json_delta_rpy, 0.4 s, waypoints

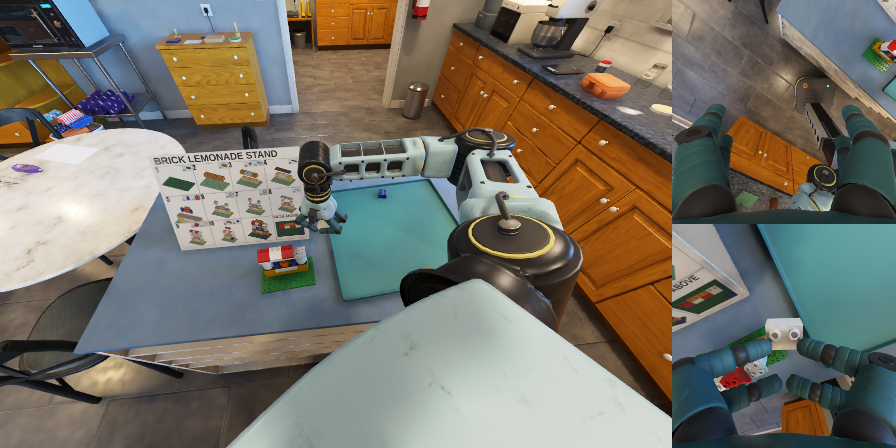R 410 -261 145, 0 -1 -100, -85 -53 0, 20, tips 19 -17 109, 19 18 110, -19 10 105, -19 -10 105. L 355 353 565, 0 0 -100, 0 -100 0, 112, tips 19 66 131, 19 -66 131, -19 -66 131, -19 66 131. Base. Head -41 52. Camera 109 -49 645, 46 -40 -79, -66 -75 0

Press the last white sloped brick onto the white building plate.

{"right": {"position": {"x": -8.2, "y": 83.7, "z": -8.7}, "rotation": {"roll": 0.6, "pitch": 0.0, "yaw": 26.0}, "grip": 0.04, "thumb": {"thumb_x": 0.2, "thumb_y": 5.9, "thumb_z": -3.7}, "index": {"index_x": 1.0, "index_y": -10.0, "index_z": -7.0}, "middle": {"middle_x": 0.0, "middle_y": -0.4, "middle_z": -0.1}, "ring": {"ring_x": 0.0, "ring_y": -0.5, "ring_z": -0.8}}, "left": {"position": {"x": 0.0, "y": 0.7, "z": -0.2}, "rotation": {"roll": -0.1, "pitch": 0.0, "yaw": 0.0}}, "base": {"forward": 0.0, "left": -0.1, "turn_left": 0.0}, "head": {"pan": 0.2, "tilt": 0.0}}
